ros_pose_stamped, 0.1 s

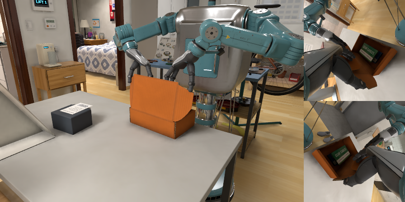R 504 -97 182, 26 -2 -96, -17 98 -6, 70, tips 14 4 125, 21 88 126, 5 90 125. L 504 109 197, 29 7 -95, 12 99 11, 85, tips 11 6 123, 21 -94 126, 5 -94 125. Base. Camera 1159 505 415, -73 -59 -34, -63 78 1
right_pose: {position: {x: 0.5044, y: -0.0974, z: 0.1825}, orientation: {x: -0.087, y: 0.987, z: -0.021, w: 0.131}}
right_gripper: {position: 0.0696}
right_thumb: {thumb_x: 0.0140, thumb_y: 0.0042, thumb_z: 0.1247}
right_index: {index_x: 0.0210, index_y: 0.0877, index_z: 0.1255}
right_middle: {middle_x: 0.0049, middle_y: 0.0899, middle_z: 0.1249}
left_pose: {position: {x: 0.5035, y: 0.1087, z: 0.1965}, orientation: {x: 0.068, y: 0.986, z: 0.047, w: 0.144}}
left_gripper: {position: 0.0849}
left_thumb: {thumb_x: 0.0105, thumb_y: 0.0060, thumb_z: 0.1231}
left_index: {index_x: 0.0211, index_y: -0.0942, index_z: 0.1256}
left_middle: {middle_x: 0.0046, middle_y: -0.0937, middle_z: 0.1252}
base: {forward: 0.0000, left: 0.0000, turn_left: 0.000}

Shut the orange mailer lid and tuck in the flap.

right_pose: {position: {x: 0.4995, y: -0.0864, z: 0.1802}, orientation: {x: -0.010, y: 0.988, z: -0.013, w: 0.151}}
right_gripper: {position: 0.0688}
right_thumb: {thumb_x: 0.0150, thumb_y: 0.0047, thumb_z: 0.1247}
right_index: {index_x: 0.0210, index_y: 0.0892, index_z: 0.1255}
right_middle: {middle_x: 0.0041, middle_y: 0.0888, middle_z: 0.1248}
left_pose: {position: {x: 0.4970, y: 0.0969, z: 0.1793}, orientation: {x: -0.010, y: 0.989, z: 0.015, w: 0.150}}
left_gripper: {position: 0.0687}
left_thumb: {thumb_x: 0.0226, thumb_y: -0.0115, thumb_z: 0.1251}
left_index: {index_x: 0.0210, index_y: -0.0936, index_z: 0.1257}
left_middle: {middle_x: 0.0039, middle_y: -0.0934, middle_z: 0.1250}
base: {forward: 0.0001, left: 0.0000, turn_left: 0.000}
